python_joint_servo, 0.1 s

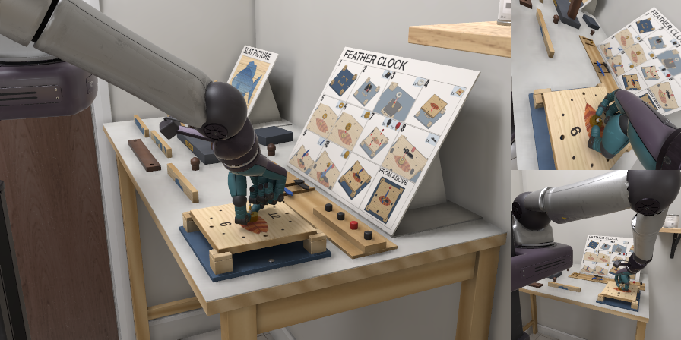R joints 92 83 57 104 133 -35 107, 393 -197 42, 0 0 -100, 62 79 0, 10, tips 14 29 106, 17 64 109, 7 44 63, -10 42 57, -22 41 52. Torso joints 841. Base. Camera 240 -1010 410, 19 93 -32, 98 -20 -2
arm.servo_j([1.607, 1.443, 1.002, 1.821, 2.321, -0.617, 1.866])
arm.gripper.move(0.010)
arm.move_thumb(0.014, 0.029, 0.106)
arm.move_index(0.017, 0.064, 0.109)
arm.move_middle(0.007, 0.044, 0.063)
arm.move_ring(-0.010, 0.042, 0.057)
arm.move_little(-0.022, 0.041, 0.052)
torso.move(0.841)
base.move(0.000, 0.000, 0.000)

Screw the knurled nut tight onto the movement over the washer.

arm.servo_j([1.603, 1.458, 1.017, 1.799, 2.324, -0.668, 1.820])
arm.gripper.move(0.000)
arm.move_thumb(0.020, 0.044, 0.099)
arm.move_index(0.021, 0.049, 0.100)
arm.move_ring(-0.010, 0.042, 0.056)
arm.move_little(-0.021, 0.040, 0.052)
